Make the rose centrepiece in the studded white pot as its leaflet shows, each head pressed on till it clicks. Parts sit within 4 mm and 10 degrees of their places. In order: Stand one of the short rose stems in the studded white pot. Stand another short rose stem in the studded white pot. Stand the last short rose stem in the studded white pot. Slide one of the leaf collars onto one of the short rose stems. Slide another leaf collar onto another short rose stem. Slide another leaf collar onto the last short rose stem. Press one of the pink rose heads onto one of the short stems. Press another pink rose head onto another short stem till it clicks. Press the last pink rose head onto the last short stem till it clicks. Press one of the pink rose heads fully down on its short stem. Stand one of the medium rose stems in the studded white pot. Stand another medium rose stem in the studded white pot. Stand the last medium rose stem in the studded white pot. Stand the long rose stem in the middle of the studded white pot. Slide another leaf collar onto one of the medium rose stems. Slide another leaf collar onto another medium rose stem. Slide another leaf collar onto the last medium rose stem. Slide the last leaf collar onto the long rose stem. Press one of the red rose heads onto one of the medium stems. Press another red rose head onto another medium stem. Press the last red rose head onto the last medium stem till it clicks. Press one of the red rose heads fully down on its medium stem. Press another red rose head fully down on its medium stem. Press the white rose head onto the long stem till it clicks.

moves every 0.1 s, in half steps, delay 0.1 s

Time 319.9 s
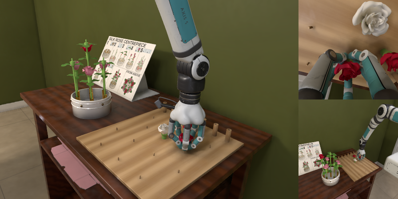C522 R531599394500600499599500515009t500489645i512496645m508511645r493510645l489497645e482452365

R484444506500504500500
R465426519500512500500
R445416532500520500500
R428414541500526500500
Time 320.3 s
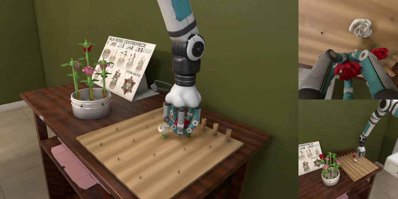C522 R525585397500600500600500508009t500489645i512496645m508510645r493510645l489497645e478440365

R416420547499530502500
R410426551501532503500
R407432552501532503500
R405436553499534502500
